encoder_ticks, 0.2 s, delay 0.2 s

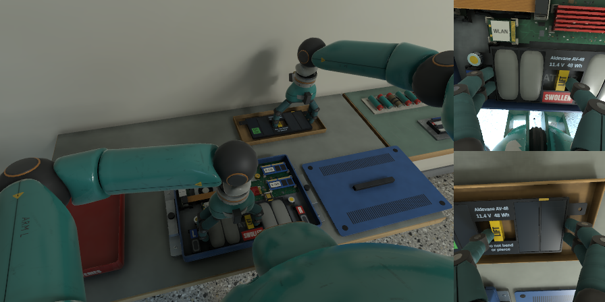R joints 91 42 -96 51 -74 72 -65, 607 -244 19, 0 -1 -100, 1 -100 1, 102, tips 0 -61 145, 12 58 146, -12 58 146. L joints 75 38 -71 125 -106 94 10, 298 48 30, 1 1 -100, -1 -100 -1, 104, tips 0 63 145, 12 -58 147, -12 -58 147. Torso joints 483. Base. Camera 49 127 592, 63 -17 -76, -24 -97 2
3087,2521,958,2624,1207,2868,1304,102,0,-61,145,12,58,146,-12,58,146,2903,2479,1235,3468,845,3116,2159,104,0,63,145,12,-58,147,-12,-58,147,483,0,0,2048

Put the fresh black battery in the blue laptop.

3092,2528,956,2638,1205,2869,1312,87,0,-41,146,12,42,147,-12,42,147,2909,2478,1238,3470,851,3122,2163,87,0,42,147,12,-43,148,-12,-43,147,482,0,0,2048
